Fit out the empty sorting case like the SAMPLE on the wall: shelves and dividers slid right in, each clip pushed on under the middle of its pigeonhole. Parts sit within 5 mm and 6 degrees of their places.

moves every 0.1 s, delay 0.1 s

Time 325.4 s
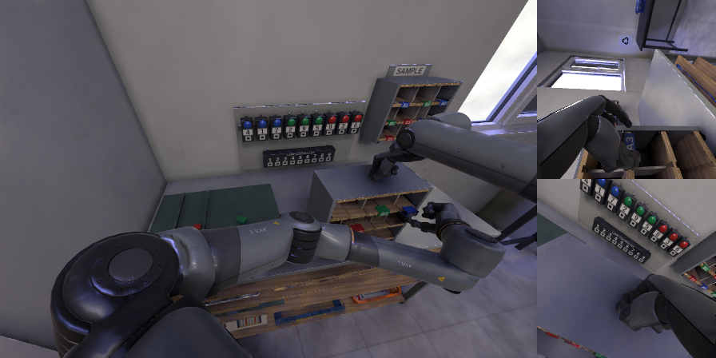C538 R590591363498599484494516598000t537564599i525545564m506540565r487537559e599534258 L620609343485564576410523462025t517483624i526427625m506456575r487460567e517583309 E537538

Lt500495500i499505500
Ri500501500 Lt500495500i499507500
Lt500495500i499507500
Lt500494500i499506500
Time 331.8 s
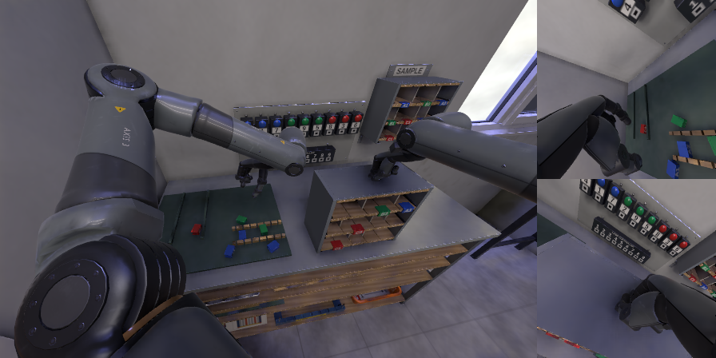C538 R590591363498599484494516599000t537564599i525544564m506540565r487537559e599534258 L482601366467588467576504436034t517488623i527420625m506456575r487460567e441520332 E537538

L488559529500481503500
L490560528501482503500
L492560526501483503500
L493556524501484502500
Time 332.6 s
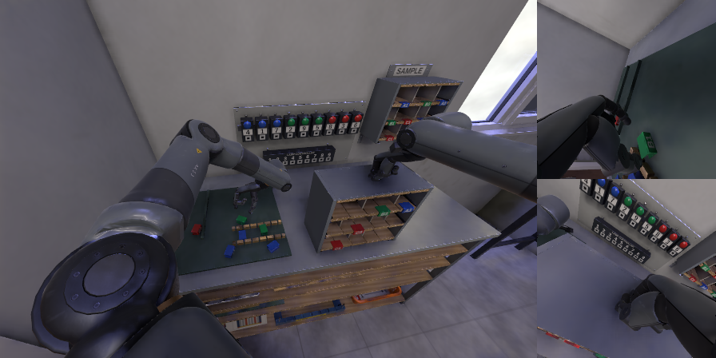C538 R590591363498599484494516599000t537565599i525544564m506540565r487537559e599534258 L474642382479587455597510476034t517488623i527420625m506456575r487460567e462548343 E537538

L503502503
L503502503500500500500
L503503503
L503506503
L502510502500501500500
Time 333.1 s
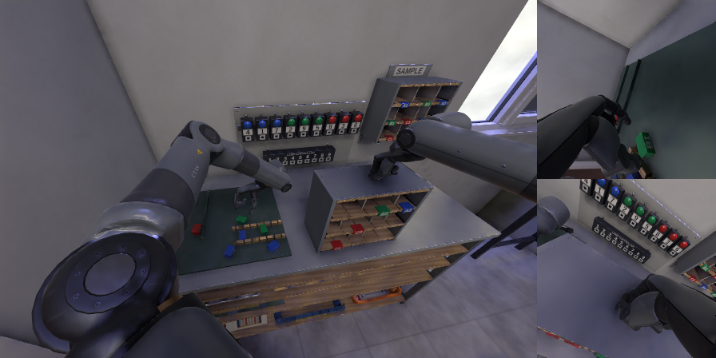C538 R590591363498599484494516598000t537565599i525544564m506540565r487537559e599534258 L474642382480587455597510476034t517488623i527420625m506456575r487460567e462548343 E537538

L502515501499502500500
L501519499
L500519498
L499517498
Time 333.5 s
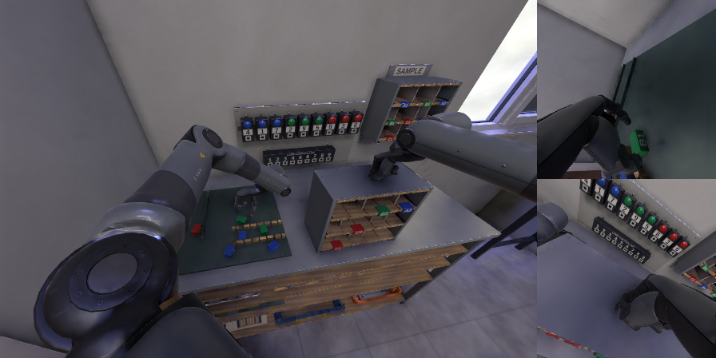C538 R590591363498599484494516598000t537565599i525544564m506540565r487537559e599534258 L474647381479587455596510475034t517488623i527420625m506456575r487460567e463551343 E537538

L500513499
L501509500
Rt500485514 L502506502
hold
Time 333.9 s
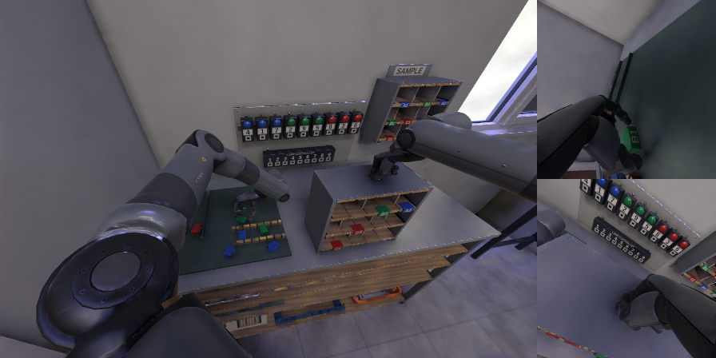C538 R590591363498599484494516598000t537565599i525544564m506540565r487537559e599534258 L473652379479587455596510475034t517488623i527420625m506456575r487460567e463553343 E537538

hold
Lt500496500i500503500
Lt500494500i500505500
Rt500485515
Lt500496500i500505500
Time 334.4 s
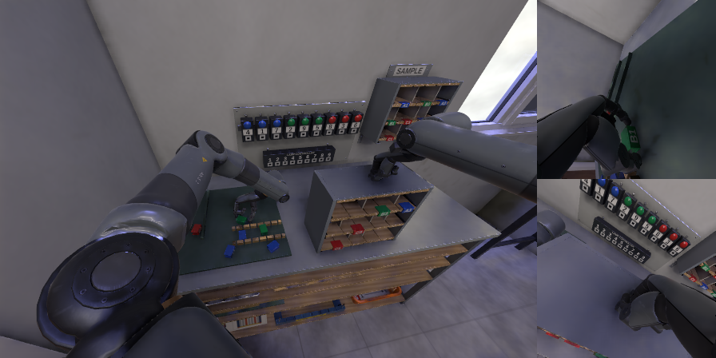C538 R590591363498599484494516598000t537565599i525544564m506540565r487537559e599534258 L473653379479587455596510475028t517484623i526423625m506456575r487460567e463553343 E537538

Lt500497500i499506500
Lt500497500
Lt500497500i500506500
Li500504499
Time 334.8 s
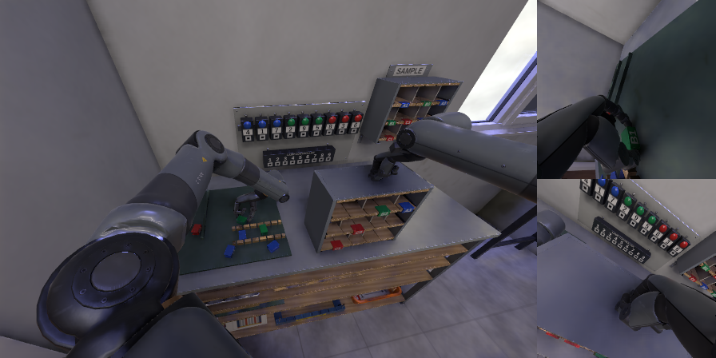C538 R590591363498599484494516598000t537565599i525544564m506540565r487537559e599534258 L473653379479587455596510475023t517482623i526428625m506456575r487460567e463553343 E537538

Lt501492499i500509498m500500497r500500498
Lt501486497i499513496r500500497
Lt502485497m500500497
Lt502487498i499512497m500500497r500500497
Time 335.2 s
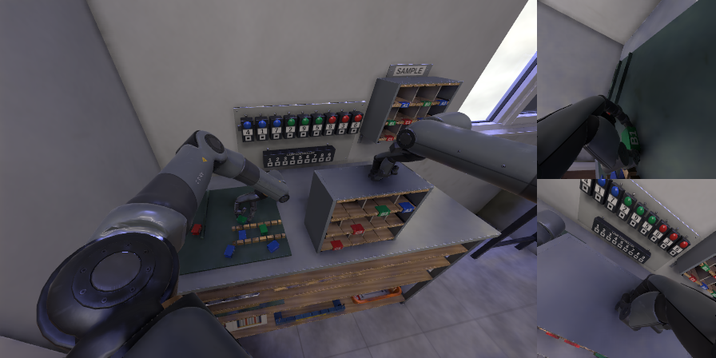C538 R590591363498599484494516598000t537565599i525544564m506540565r487537559e599534258 L473653379479587455596510475021t516481623i526430625m506456573r487460565e463553343 E537538

Lt502493499i500506499m500500497r500500497
Lt502494500i500504500m500500497r500500497
Lm500500497r500500497
Lm500500497r500500497
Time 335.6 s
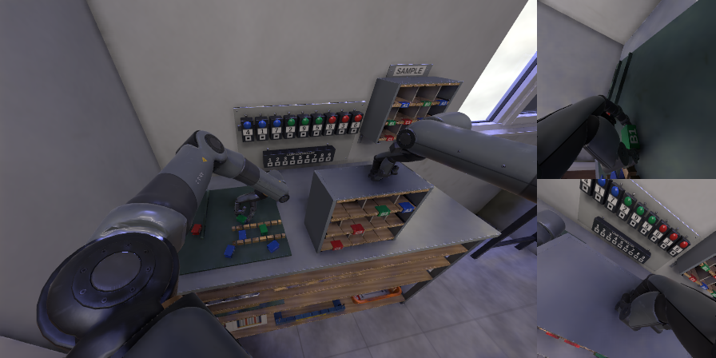C538 R590591363498599484494516598000t537565599i525544564m506540565r487537559e599534258 L473653379479587455596510475019t516479623i525432624m506456569r487460562e463553343 E537538

Lt501494499m500500497r500499498
L502504502
hold
Lm500499499r500499499
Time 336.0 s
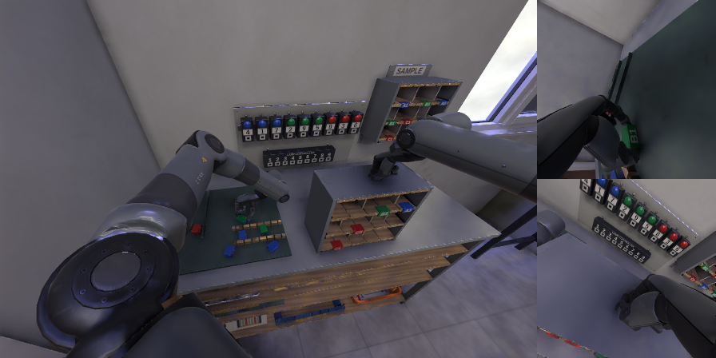C538 R590591363498599484494516598000t537565599i525544564m506540565r487537559e599534258 L473653379479587455596510475019t517479624i526431625m506456566r487459559e463553343 E537538

L502503503
hold
hold
Rt500485516 L502498503
L502491503
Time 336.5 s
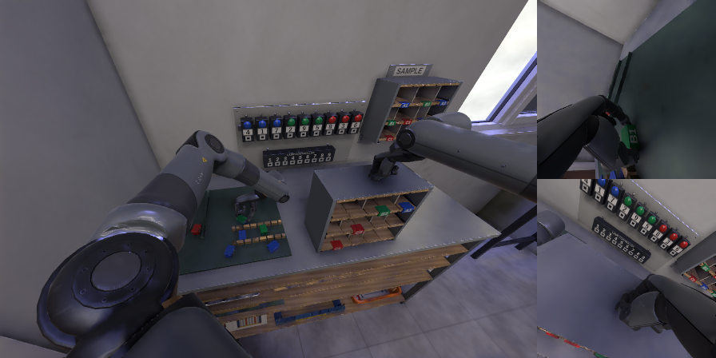C538 R590591363498599484494516598000t537565599i525544564m506540565r487537559e599534258 L473653379479587455596510475019t516479623i526431625m506455565r487458558e463553343 E537538

L505483504500507500500
L508478505500516499500e493475499
Rt500485515 L514480502499524499500
L519487495498530499500i500507498
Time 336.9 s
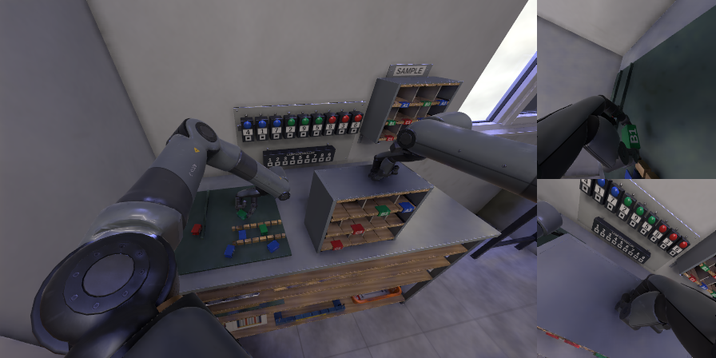C538 R590591363498599484494516599000t537565600i525544564m506540565r487537559e599534258 L475644380473588460591509459019t517479623i526431625m506455565r487458558e460546343 E537538

L524493484498533499500t501492499i499508498m500500499r500499499
L528497474498533499500t501491499i499509498
L531499467498533499500t501489498i499510498e490494498
Rt500484515 L533500462498533498500t502487497i499511497
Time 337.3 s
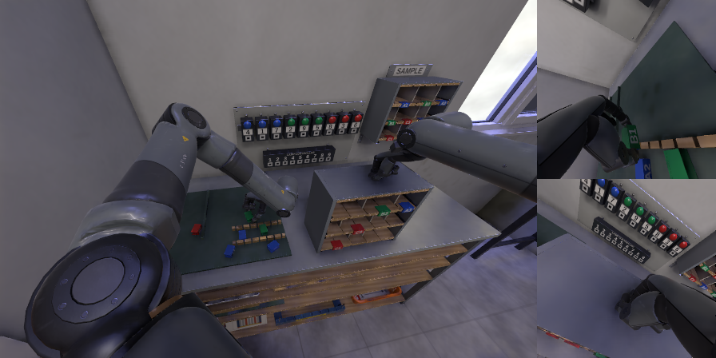C538 R590591363498599484494516599000t537565600i525544564m506540565r487537559e599534258 L484640370458587475560506421019t516479624i525432625m506455564r486457557e456538342 E537538

L535501458498533498500t502486497i499512497
L535500457498532499500r500500499
L537500457498533499500m500500499e516498501
L539500459499533499500e523498501
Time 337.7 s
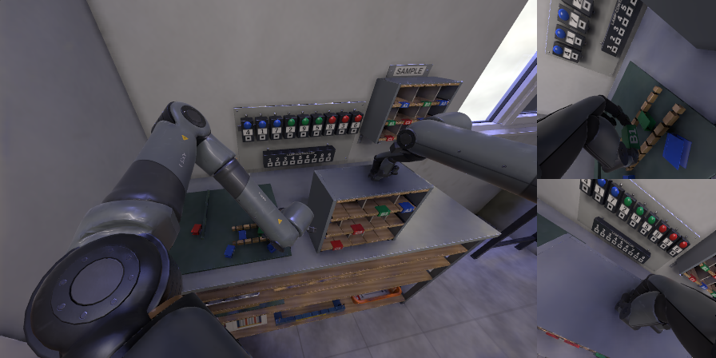C538 R590591363498599484494516599000t537565600i525544564m506540565r487537559e599534258 L498639351453588496514504401018t516478623i525432625m506455564r486457557e456537341 E537538

L541500463499532500500e527500501
L543499467499533500500e529501499
L547498472500533500500e531499498
L550497477501533500500e526505498
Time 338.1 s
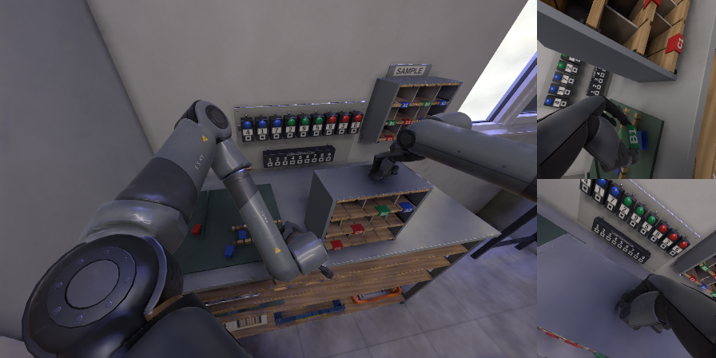C538 R590591363498599484494516599000t537565600i525544564m506540565r487537559e599534258 L516637335457588520464504407018t516478623i525432625m506455563r486457556e468537342 E537538

L554496484502533500500e521507498
Ri500500499 L557495491503533500500e521501496
Rt499483514 L560494496504533500500e522495494
L561493500504532500500e520491493
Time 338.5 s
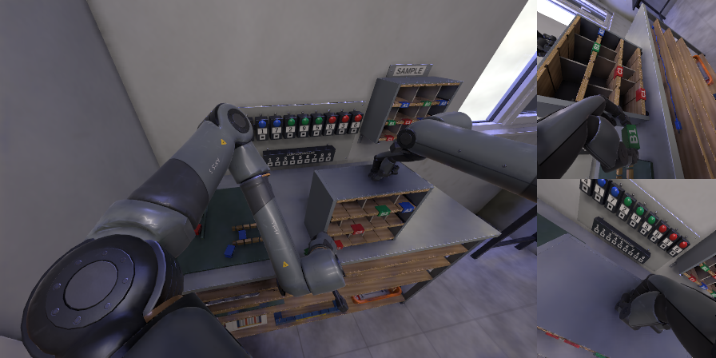C538 R590591363498599484494516599000t537565600i525545564m506540565r487537559e599534258 L539634328472587542424507436018t516478623i525432625m506455563r486457556e479538340 E537538

L552494509504527499500e511490495
L537496521503520499500e498495499
L521499526501512500500e485502505
Rt500484515 L508501524e481506507
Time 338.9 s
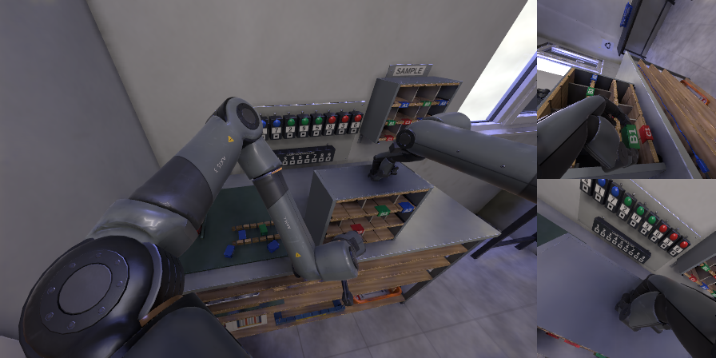C538 R589591363498599483494516598000t536564599i525545563m506540565r487537559e598534258 L559631332491584554405509469018t516478623i525432625m506455563r486457556e483535339 E537538

L502502517
Rt500485515 Lt504486497
L502502505500500499500
hold
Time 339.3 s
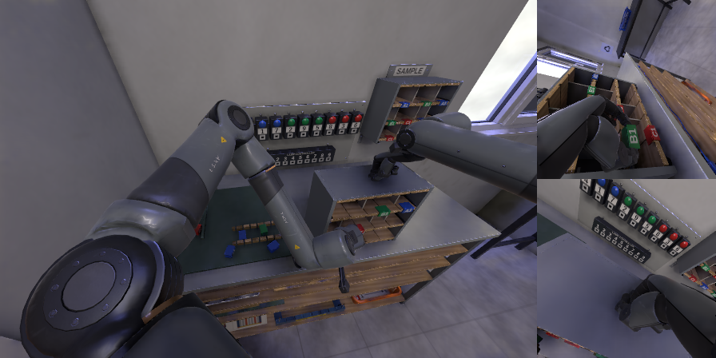C538 R590591363498599483494516598000t537564599i525545563m506540565r487537559e599534258 L560631336491584554405510470018t516478623i525432625m506455563r486457556e480536340 E537538

Rt500485516
hold
L502503505499499501500
L501503507500498501500
L501502509500498500500
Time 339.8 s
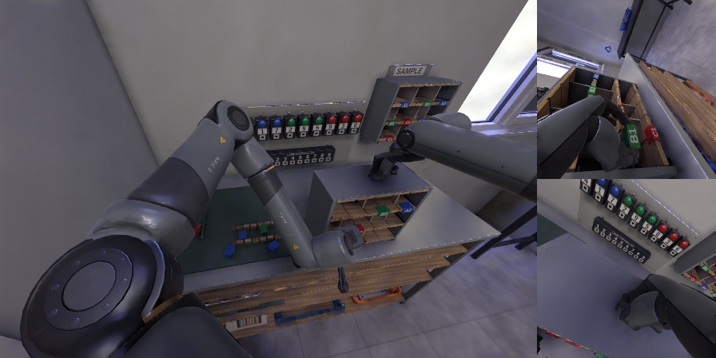C538 R590591363498599484494516598000t537565599i525545563m506540565r487537559e599534258 L559631336492584554405510469018t517478623i525432625m506455563r486457556e479536340 E537538

L501502511500498500500
L501502512
L501503512
L500504512
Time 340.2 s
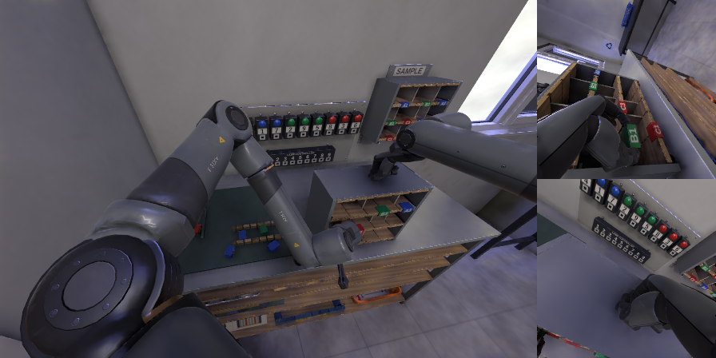C538 R590591363498599484494516599000t537565599i525545563m506540565r487537559e599534258 L559631339490583554406511467018t517478623i525432625m506455563r486457556e479536340 E537538

L500503511t501489498i499510497
L500503510t501489498i499512497
hold
hold
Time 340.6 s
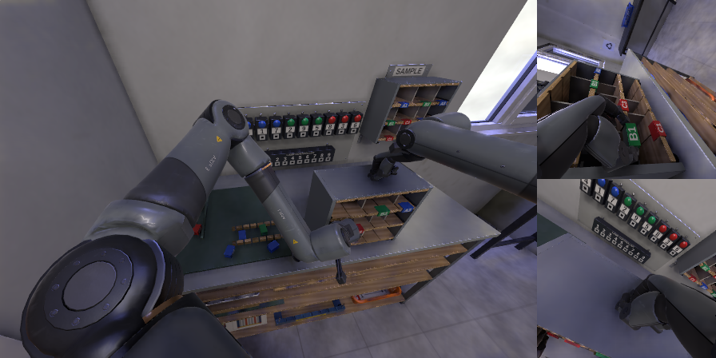C538 R589591363498599484494516599000t537565599i525545563m506540565r487537559e598534259 L559631341491583554406511467015t518476623i525433624m506455563r486457556e477536341 E537538

Rt499483516 L502503504499500500500t500490498
hold
hold
hold
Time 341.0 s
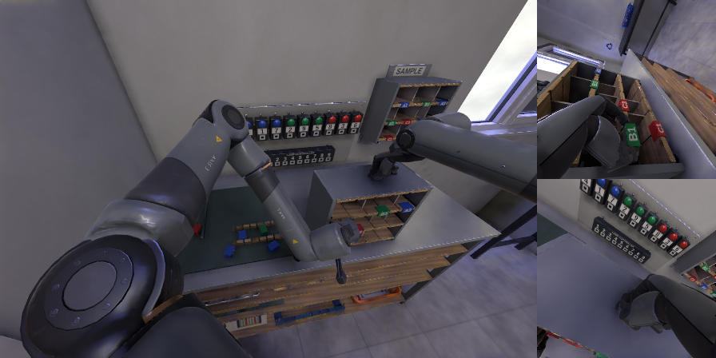C538 R590591363498599484494516598000t537565599i525545563m506540565r487537559e599534258 L559631341491584554406511467015t517476623i525434624m506455563r486457556e477536341 E537538

L502503504
Rt500483516
L502503504
hold
Rt500482516 Li499509497
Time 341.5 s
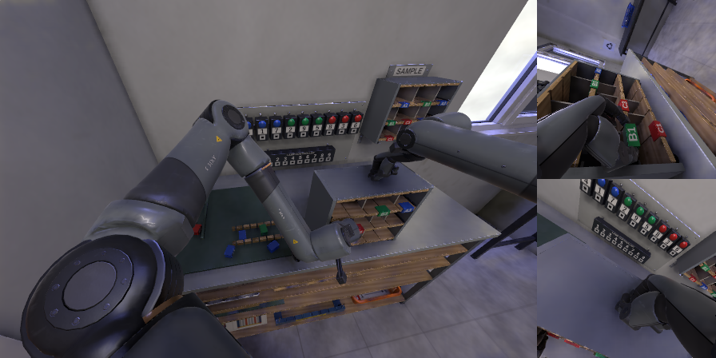C538 R590591363498599484494516599000t537565600i525545563m506540565r487537559e599534258 L559631341491584554406511467015t517476623i525434624m506455563r486457556e477536341 E537538

Lt500496499i499504499
Lt501500500i500499500
Lt500501500
Lt500502500i500498500
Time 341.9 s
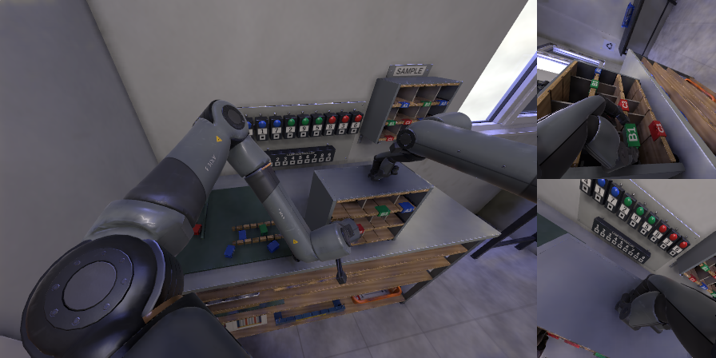C538 R590591363498599484494516599000t537565600i525545563m506540565r487537559e599534258 L559631341491584554406511467017t517477623i525432624m506455563r486457556e477536341 E537538

Lt500502500i500498500
Lt500504500i500496500
Lt500509501i501489501m500501505r500502504
Lt500507501i501489501m500500506r500503506
Li501493500m500499507r500502507
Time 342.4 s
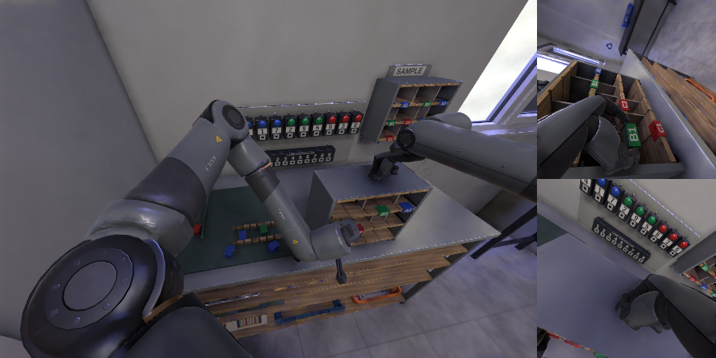C538 R590591363498599484494516599000t537565600i525545563m506540565r487537559e599534258 L559631341491584554406511467027t517484623i526424625m506456566r487458558e477536341 E537538

Rt500482515 Lt500502500i500498500m500500506r500501506
Li500499500m500500505r500500505
Li500499500m500501504r500500502
L502503503r500500502
